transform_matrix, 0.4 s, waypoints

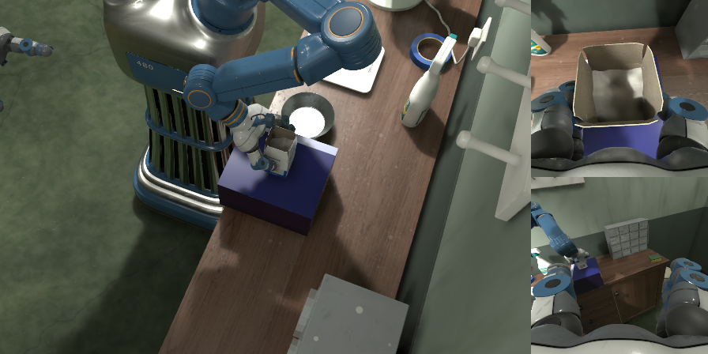R 453 -129 1184, 33 94 -7, 92 -34 -20, 115, tips 0 -72 116, 15 70 117, -15 70 117. L 327 368 1008, 1 75 -66, 100 -1 0, 58, tips 0 40 116, 15 -41 118, -15 -40 117. Camera 886 531 2117, -40 -13 -91, -36 93 2
right matrix: 0.214 0.919 0.332 0.453 -0.003 -0.340 0.941 -0.129 0.977 -0.202 -0.070 1.184; gripper: 0.115; thumb: 0.000 -0.072 0.116; index: 0.015 0.070 0.117; middle: -0.015 0.070 0.117
left matrix: 0.006 1.000 0.006 0.327 0.662 -0.009 0.750 0.368 0.750 0.000 -0.662 1.008; gripper: 0.058; thumb: 0.000 0.040 0.116; index: 0.015 -0.041 0.118; middle: -0.015 -0.040 0.117

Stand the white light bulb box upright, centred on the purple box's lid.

right matrix: 0.213 0.919 0.332 0.453 -0.003 -0.339 0.941 -0.129 0.977 -0.201 -0.070 1.184
left matrix: 0.008 1.000 0.006 0.325 0.663 -0.010 0.748 0.368 0.748 -0.002 -0.663 0.993; gripper: 0.044; thumb: 0.000 0.037 0.115; index: 0.015 -0.040 0.117; middle: -0.015 -0.038 0.117
